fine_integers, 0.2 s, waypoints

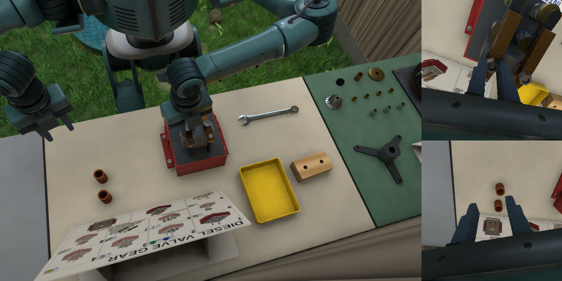R 356 -274 239, 0 -1 -100, -33 94 -1, 40. L 399 21 189, 1 0 -100, -19 98 0, 16. Base. Camera 754 -57 881, -40 17 -90, 28 96 5
35649,-27440,23946,5232,-30966,87,3973,39944,2130,18883,-2916,31207,35,1595,0,0,0

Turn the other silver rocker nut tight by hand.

35638,-27456,23963,5230,-30967,86,3973,39849,2036,18783,4428,31073,17,795,-8,11,1
